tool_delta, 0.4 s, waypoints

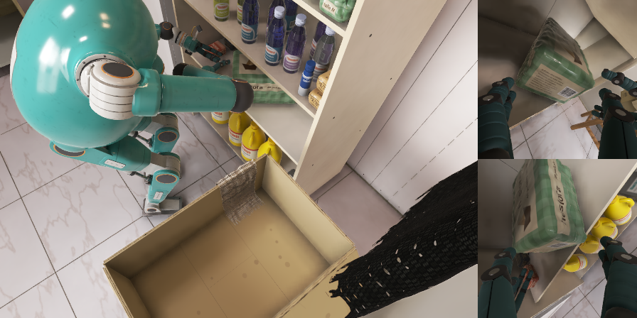R -40 939 912, 60 64 49, -10 66 -74, 126, tips 0 -75 146, 12 74 147, -12 74 147. L -79 947 1053, 89 35 -28, -3 -58 -81, 126, tips 0 75 145, 12 -74 147, -12 -74 147. Camera 1083, 1 86 50, 100 -2 0

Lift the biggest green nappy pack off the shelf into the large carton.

R487492513502519499500t500500500i500500500m500500500 L513475504503503494500
